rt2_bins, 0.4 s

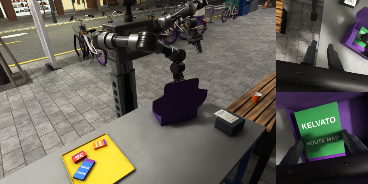R 560 -3 117, 25 -11 -96, -40 -91 0, 89. L 491 271 356, 47 -4 -88, -8 -100 0, 25. Base. Camera 1166 -811 747, -69 53 -50, 63 77 -7

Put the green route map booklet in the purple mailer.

0 132 125 76 128 128 128 59 128 128 128 128 128 128 196 128 128 128
